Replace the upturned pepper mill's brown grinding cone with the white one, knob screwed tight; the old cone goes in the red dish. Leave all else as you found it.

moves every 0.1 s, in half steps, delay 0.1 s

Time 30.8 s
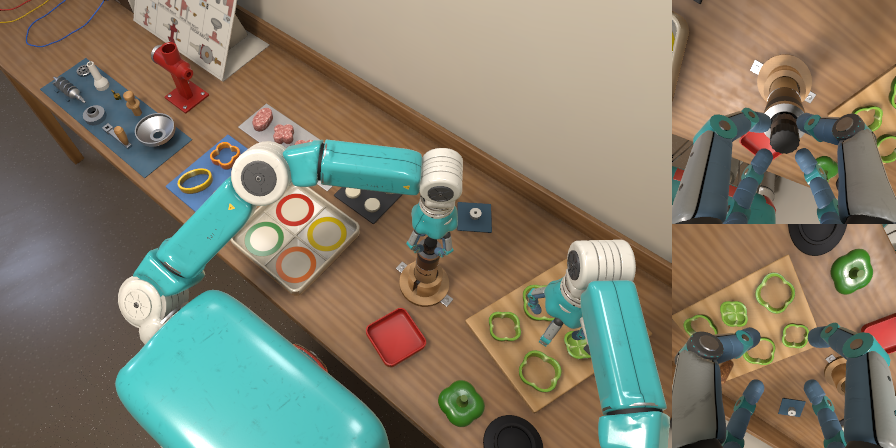C559 R579725340500600500422500563058t500465623i536500623m500536623r464500623e573680268 L530737387500600499588501547035t500524623i524500623m500476623r476500623e458682390

L500498498500606498500
L498498498500606498500e499508512
L498498498500606500500
L498496498500604500500
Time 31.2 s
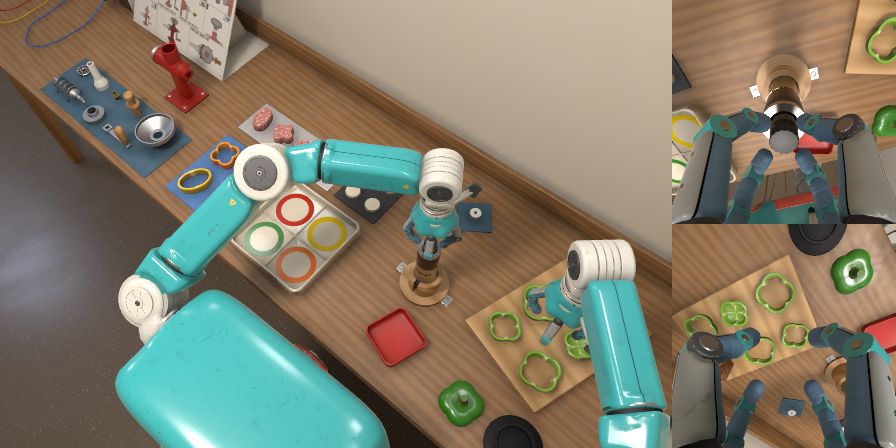C559 R579725340500600500422500563058t500465623i536500623m500536623r464500623e573680268 L530737387500600499595500469035t500524623i524500623m500476623r476500623e459685393

L498498500500604498500
L498498500500606498500
L498498498500604500500
L500498496500606500500
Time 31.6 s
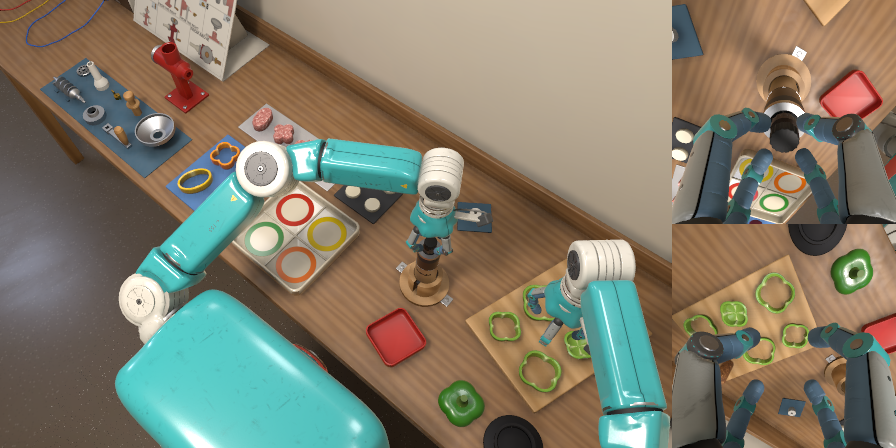C559 R579725340500600500422500563058t500465623i536500623m500536623r464500623e573680268 L530737387500600499544499410035t500524623i524500623m500476623r476500623e459689396

L500496498500606498500
L498498500500606498500e500508506
L498498500500604500500
L500496498500606500500
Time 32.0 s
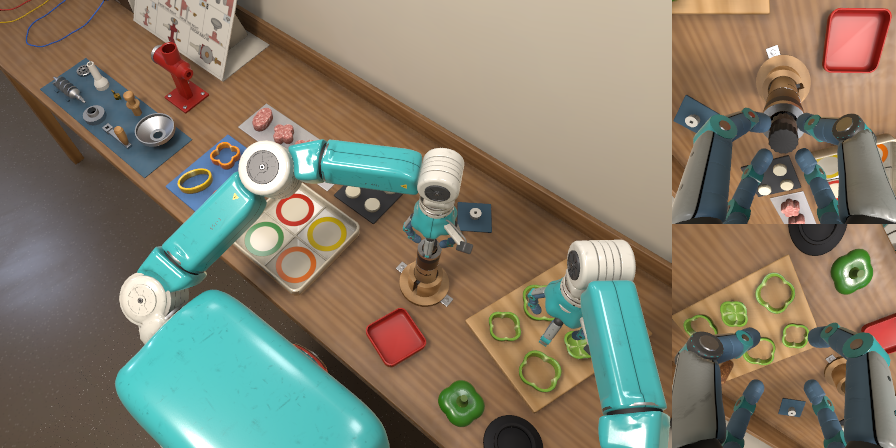C559 R579725340500600500422500563058t500465623i536500623m500536623r464500623e573680268 L530737387500600499466499406035t500524623i524500623m500476623r476500623e459692398

L500498498500606498500
L498498498500606498500t500495500i496500500m500504500r505500500
L498496498500606500500
L498498498502588500500t500494500i496500500m500504500r505500500
